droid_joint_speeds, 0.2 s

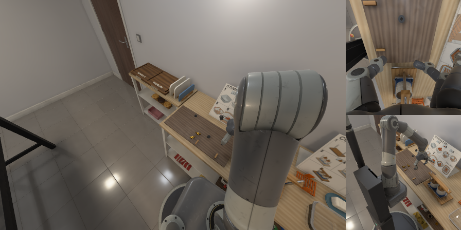R joints -51 27 -44 122 14 47 -11, 499 92 146, 3 -2 -100, 98 -20 3, 68, tips 0 -56 176, 30 124 157, 0 35 164, -30 125 157. Torso joints 834. Base. Camera 3 198 836, 51 34 -79, 55 -83 0

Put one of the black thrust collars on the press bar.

[-0.12, 0.40, 0.28, -0.23, 0.32, -0.13, 0.26, 0.65, 0.000, 0.028, -0.022, 0.000, 0.000, 0.000, 0.000, -0.016, 0.000, 0.000, 0.000, 0.000, -0.001, 0.000, 0.000, 0.00]
